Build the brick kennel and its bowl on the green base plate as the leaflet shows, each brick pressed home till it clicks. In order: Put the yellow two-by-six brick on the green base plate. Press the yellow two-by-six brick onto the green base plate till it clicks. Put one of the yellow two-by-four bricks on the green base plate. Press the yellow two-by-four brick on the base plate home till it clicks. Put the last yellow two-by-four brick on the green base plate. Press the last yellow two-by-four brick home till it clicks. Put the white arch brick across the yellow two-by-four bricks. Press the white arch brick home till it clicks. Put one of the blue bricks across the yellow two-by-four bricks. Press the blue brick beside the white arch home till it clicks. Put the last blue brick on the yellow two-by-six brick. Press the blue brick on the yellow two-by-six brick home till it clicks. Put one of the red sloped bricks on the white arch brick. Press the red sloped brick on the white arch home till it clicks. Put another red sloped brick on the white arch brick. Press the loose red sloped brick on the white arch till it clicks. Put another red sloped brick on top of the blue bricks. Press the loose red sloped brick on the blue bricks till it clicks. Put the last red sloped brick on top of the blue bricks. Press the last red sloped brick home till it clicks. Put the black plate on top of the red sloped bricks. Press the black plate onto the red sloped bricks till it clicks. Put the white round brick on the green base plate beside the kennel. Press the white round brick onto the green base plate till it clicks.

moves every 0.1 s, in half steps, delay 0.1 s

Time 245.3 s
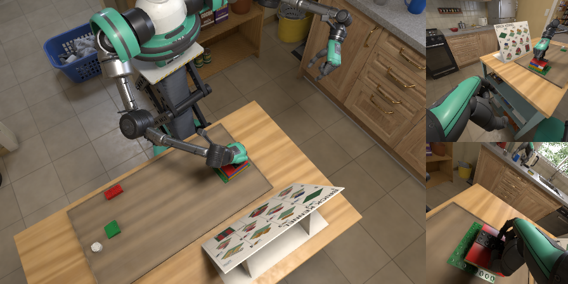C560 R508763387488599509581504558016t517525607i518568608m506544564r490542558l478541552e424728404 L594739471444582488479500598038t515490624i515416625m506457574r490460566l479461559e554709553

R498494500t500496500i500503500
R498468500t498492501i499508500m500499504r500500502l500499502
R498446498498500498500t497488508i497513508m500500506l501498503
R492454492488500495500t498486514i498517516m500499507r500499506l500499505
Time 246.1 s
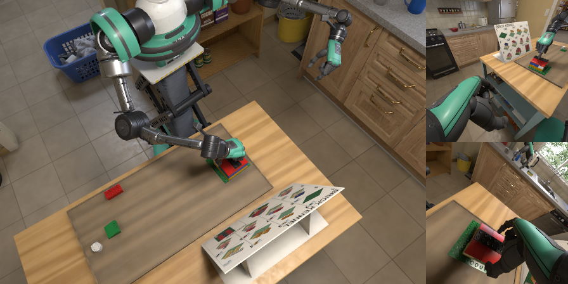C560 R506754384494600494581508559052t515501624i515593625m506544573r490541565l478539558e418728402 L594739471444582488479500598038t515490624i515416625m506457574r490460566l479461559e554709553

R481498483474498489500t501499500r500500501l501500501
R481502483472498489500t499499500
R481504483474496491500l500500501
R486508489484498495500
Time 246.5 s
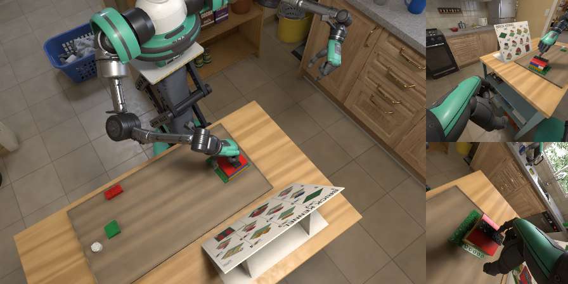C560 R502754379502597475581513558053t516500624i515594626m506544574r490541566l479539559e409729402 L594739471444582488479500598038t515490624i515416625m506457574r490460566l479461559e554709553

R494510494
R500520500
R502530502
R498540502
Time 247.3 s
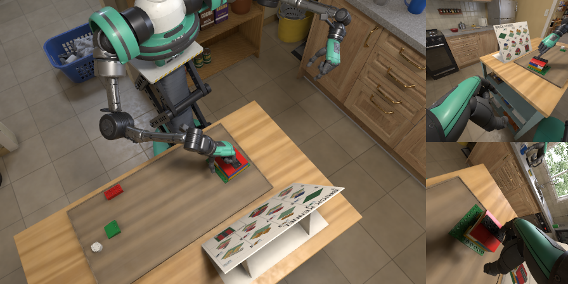C560 R501757379509596472581509558052t515500624i512591625m506544574r490541566l478539560e406731404 L593738471444582487479500598038t515490624i515416625m506457574r490460566l479461559e554708553

R498544496
R498530494i506504501
R500512494i507504501
R502494494i508503501
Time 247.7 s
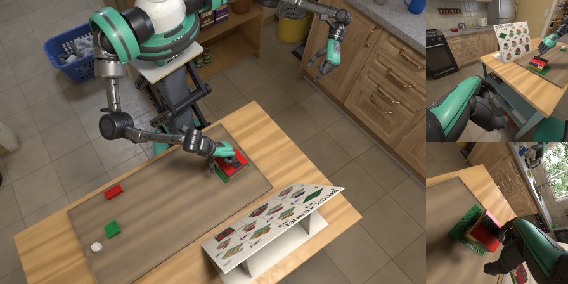C560 R501757378509596473581509558053t515500624i512593625m506544574r490541566l478539560e406731404 L593738471444582487479500598038t515490624i515416625m506457574r490460566l479461559e554709553

R498482502i507502501
R481480527
R466486546i502500501
R470502537i498499500
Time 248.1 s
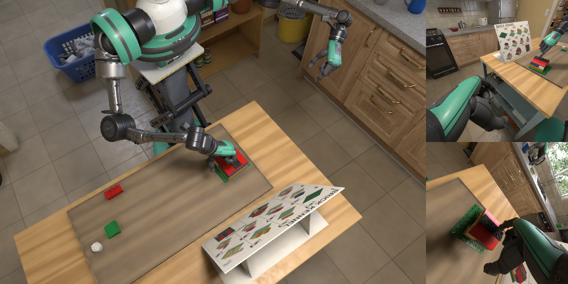C560 R499754381504596471580514558054t515500624i520595626m506544574r490541566l478539560e403731403 L594739470444582488479500598038t515490624i515416625m506457574r490460566l479461559e554709553

R487514513i495498500
R500524500
R502532500
R498540500
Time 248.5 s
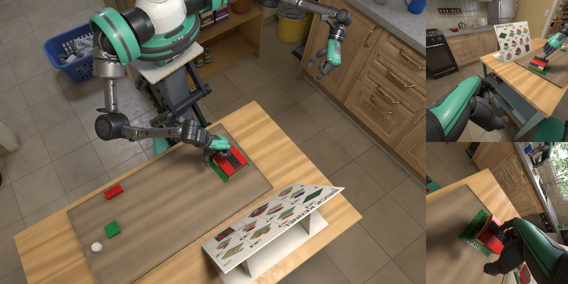C560 R496756384505596471581514558053t515500624i515593626m506544574r490541566l478539560e401732405 L593738471444582487479500598038t515490624i515416625m506457574r490460566l479461559e554708553

R496548498i501501500
R498548496
R500548494i504502500
R500548494 L506504492502500500500
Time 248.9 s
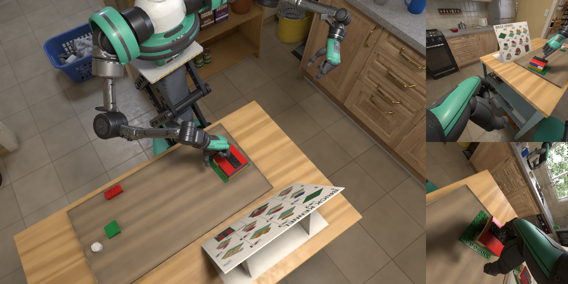C560 R496757385509596472581509558052t515500624i512591625m506544574r490541566l478539560e399733406 L593738471444582487479501598038t515490624i515416625m506457574r490460566l479461559e554708553

R500544494i505503500
R498528494i506504501
R500510492
R502492494i507504501
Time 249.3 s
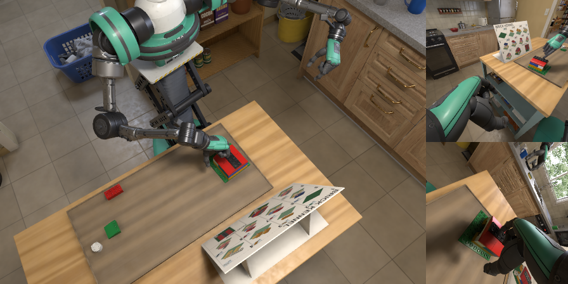C560 R496757385509596473581509558053t515500624i512593625m506544574r490541566l478539560e400732405 L593738471444582488478500598038t515490624i515416625m506457574r490460566l479461559e554708553

R504480496i506503501
R509480488
R515486479i499500500
R513500483i497498500
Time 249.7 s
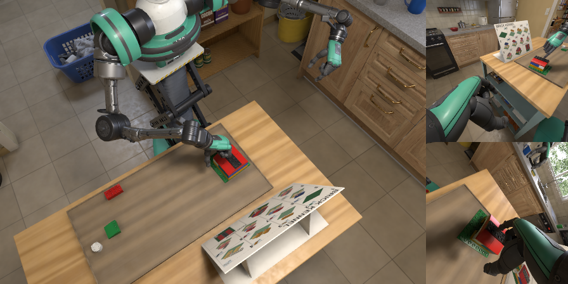C560 R497754383504596472580514558055t515500624i519596626m506544574r490541566l478539560e404730403 L594739471444582488478500598038t515490624i515416625m506457574r490460566l479461559e554708553

R506514492i496497500
R500526500
R498532502e495514514
R496536502
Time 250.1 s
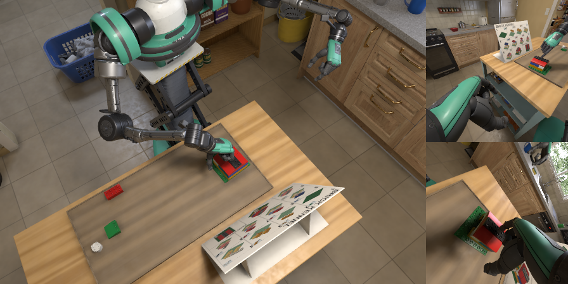C560 R499756381504596471580514558053t515500624i515593626m506544574r490541566l478539560e404731404 L594739471444582488479500598038t515490624i515416625m506457574r490460566l479461559e554708553

R498544500i501501500
R498548496i503502500
R498548494i504503500
Ri505504500
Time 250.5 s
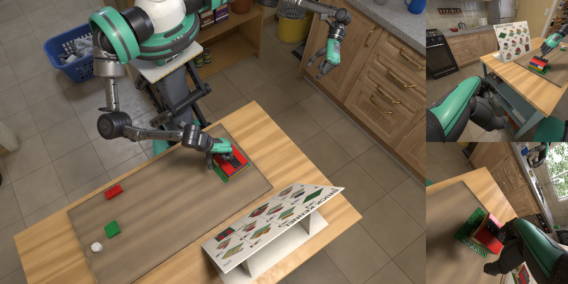C560 R499757382509596472581510558052t515500624i512591625m506544574r490541566l478539560e403732405 L593738471444582488479500598038t515490624i515416625m506457574r490460566l479461559e554708553

R498544494
R498528494i506505501
R500510494i507505501
R502494494
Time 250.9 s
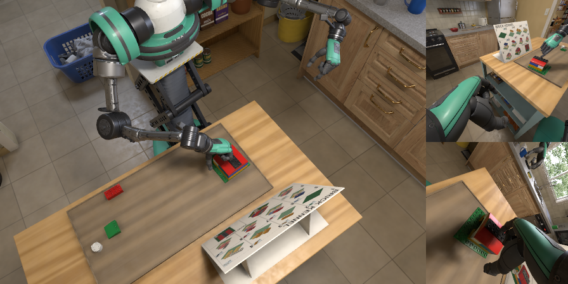C560 R498757382508596473581509558053t515500624i512592625m506544574r490541566l478539560e403732405 L593738471444582488479500598038t515490624i515416625m506457574r490460566l479461559e554708553

R502482498i506503500
R500482500i504503500
Ri500501500
Ri497498500
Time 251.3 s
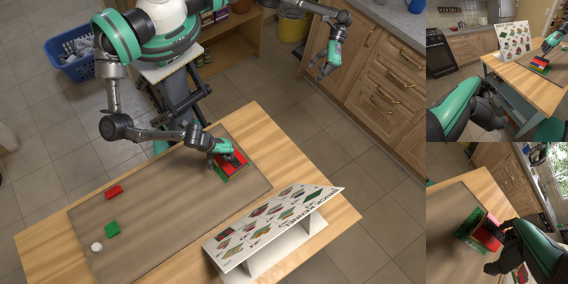C560 R499755381504596472580514558054t515500624i519596625m506544574r490541566l478539560e405731403 L594739470444582488478500598038t515490624i515416625m506457574r490460566l479461559e554708553

R498498500i496497500
hold
hold
hold
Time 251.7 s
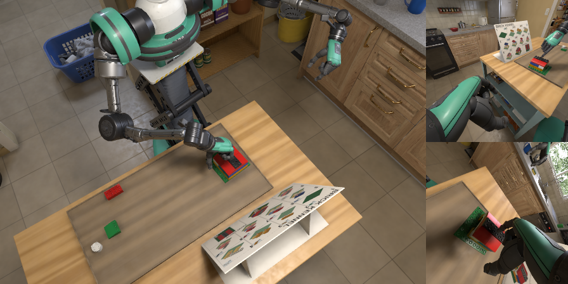C560 R499754381503596471580515558053t515500624i515594625m506544574r490541566l478539560e405730403 L594739471444582488478500598038t515490624i515416625m506457574r490460566l479461559e554708553

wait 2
Rt500499500i500502500
Rt500495500i500506500
Rt500491499i500510499
Rt500489498i500509498
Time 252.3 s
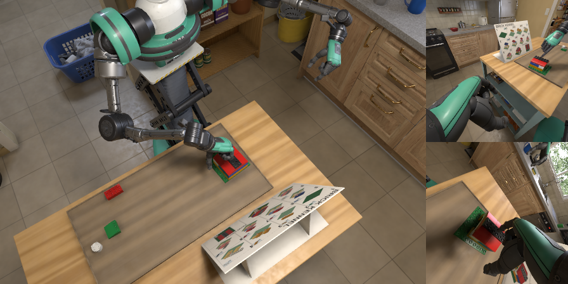C560 R499754381503596471580515558061t515496624i515600625m506544574r490541566l478539560e405730403 L594739471444582488478500598038t515490624i515416625m506457574r490460566l479461559e554708553

hold
Ri500502499
Rt500498500
hold
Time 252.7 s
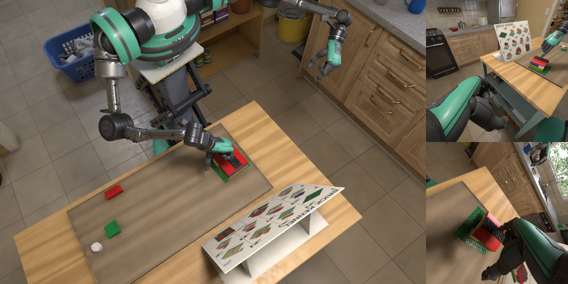C560 R498754381503596471580515558070t515488623i515601625m506544574r490541566l478539560e405730403 L594739471444582488479500598038t515490624i515416625m506457574r490460566l479461559e554708553

hold
hold
R490480494498502500500t501503501i500498500
R477464485498506498500t501508501i500492500
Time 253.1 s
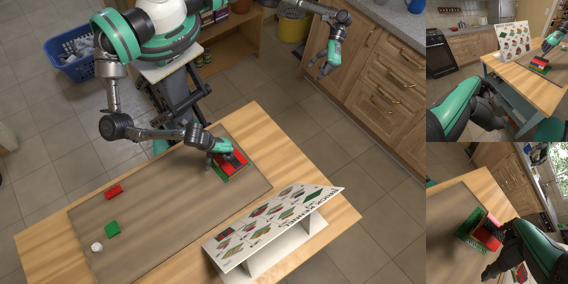C560 R498753381503596471581515557069t515488623i515600625m506544574r490541566l478539560e405730403 L594739471444582488478500598038t515490624i515416625m506457574r490460566l479461559e554708553

R447460468498516496500t500511501i500490500
R422472450496524494500t500512501
R407482440494528492500t500513500i500492499
R403490438494530492500t500513500i500490500
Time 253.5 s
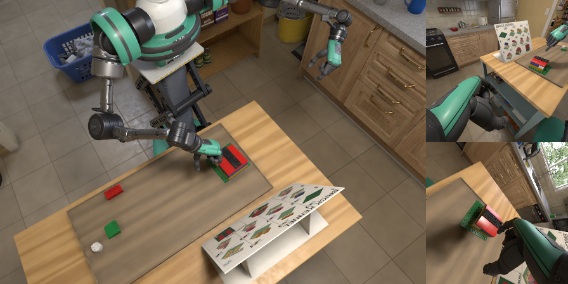C560 R484747371503595468589512544049t515502625i515589625m506544574r490541566l478539560e391728403 L594739471444582488478500598038t515490624i515416625m506457574r490460566l479461559e554708553

R405494438492530494500t500511500i500495500e417490522
R407496440492530496500t500505500i500496500
R407500440492530496500t500501500i500498500
R405502438492530496500t500506500i500491500m500500499r500500499l500500499
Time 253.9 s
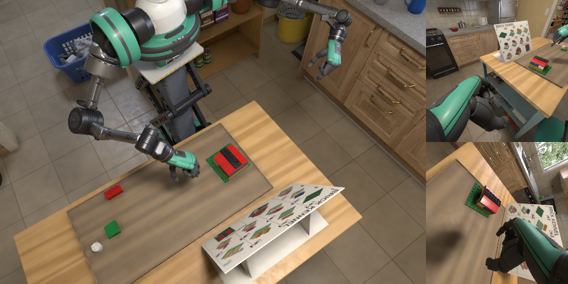C560 R464746358500593463597510523036t515511624i515582625m506544574r490541566l478539560e374725408 L594739471444582488478500598038t515490624i515416625m506457574r490460566l479461559e554708553

R405504438492530496500t500499500i500499500m500500501r500499500l501500500
R405506440490530496500t500508499i500492499m500500499r500500499l501500499
R407508440490530498500t500498500i500504500m500500501r500500501l500500501e464508538
R407510438490530498500i500503500
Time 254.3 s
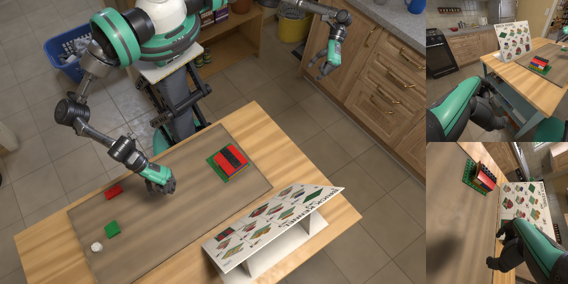C560 R444747345494591458600507501029t515516624i515576625m506544574r490540565l479539559e364724416 L594739471444582488478500598038t515490624i515416625m506457574r490460566l479461559e554708553

R407512438490532498500
R407514438490532500500
R409516438490530500500
R409518438490530500500
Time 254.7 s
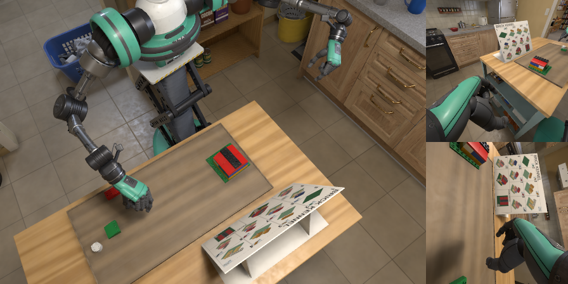C560 R424750332486588454598504479035t515512624i515581625m506544575r490540566l478539560e360726422 L594739471444582488478500598038t515490624i515416625m506457574r490460566l479461559e554708553

R409520440490530500500
R409524440490530500500
R411528440490530502500
R413534440490530502500
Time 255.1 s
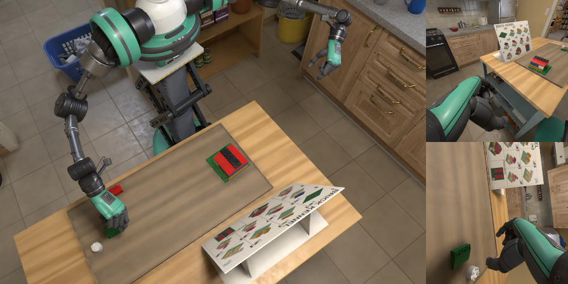C560 R404755319476585453591502458035t515512624i515581625m506544575r490540566l478539560e360728424 L594739471444582488478500598038t515490624i515416625m506457574r490460566l479461559e554708553

R420544444490528502500
R432554453492524502500
R457554470496516502500
R483544485
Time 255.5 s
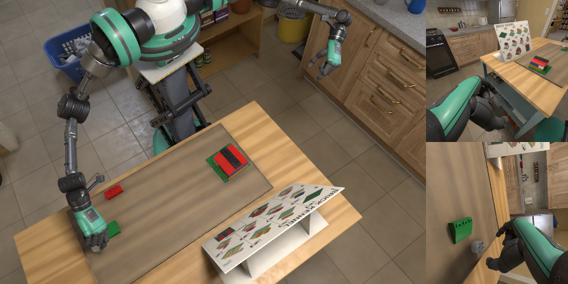C560 R390765309468583454582501443035t515512624i515581625m506544575r490540566l478539560e362729423 L594739471444582488478500598038t515490624i515416625m506457574r490460566l479461559e554708553

R498526496498502500500
hold
hold
hold
